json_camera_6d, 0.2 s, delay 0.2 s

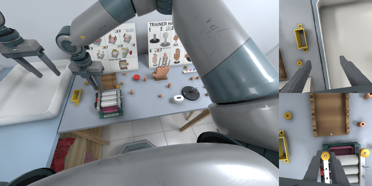R -232 -29 528, -1 57 82, 100 4 -2, 24. L -489 -102 500, 0 57 82, -99 14 -10, 80. Camera 500, 0 -57 -82
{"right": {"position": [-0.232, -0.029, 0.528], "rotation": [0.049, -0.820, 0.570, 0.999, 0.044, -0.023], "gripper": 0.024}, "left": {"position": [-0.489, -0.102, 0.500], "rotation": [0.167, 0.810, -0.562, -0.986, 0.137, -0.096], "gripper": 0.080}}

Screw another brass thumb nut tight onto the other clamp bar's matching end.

{"right": {"position": [-0.231, -0.029, 0.529], "rotation": [0.308, -0.780, 0.545, 0.951, 0.250, -0.179], "gripper": 0.034}, "left": {"position": [-0.489, -0.102, 0.500], "rotation": [0.167, 0.811, -0.561, -0.986, 0.136, -0.096], "gripper": 0.080}}
